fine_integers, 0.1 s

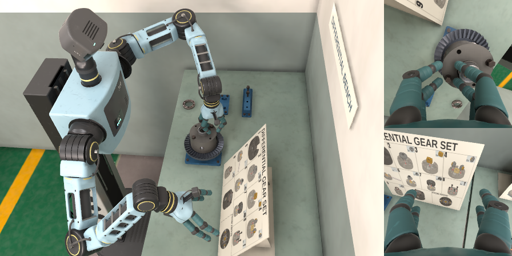R 469 -340 260, 69 19 -70, 27 -96 0, 112, tips 18 -66 131, 19 65 131, -19 65 132, -19 -66 131. L 433 105 142, -1 0 -100, -94 -33 1, 20, tips 19 19 132, 19 -17 131, -19 -18 131, -19 18 131. Base. Camera 576 -836 1223, -16 64 -75, 99 14 -8
46898,-34004,25977,-27814,-3759,-11636,11170,1846,-6550,13123,1857,6549,13098,-1857,6532,13157,-1857,-6578,13122,43254,10494,14168,25626,-18089,-128,2038,1863,1918,13187,1857,-1740,13141,-1857,-1801,13111,-1857,1794,13089,0,0,0

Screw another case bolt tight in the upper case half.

46897,-34034,25976,-27818,-3764,-11638,11119,1839,-6566,13118,1857,6519,13093,-1857,6520,13150,-1857,-6561,13122,43966,11078,14438,29536,-10765,-44,2314,1863,2036,13155,1857,-1777,13151,-1857,-1787,13115,-1857,1817,13117,-1,-10,0
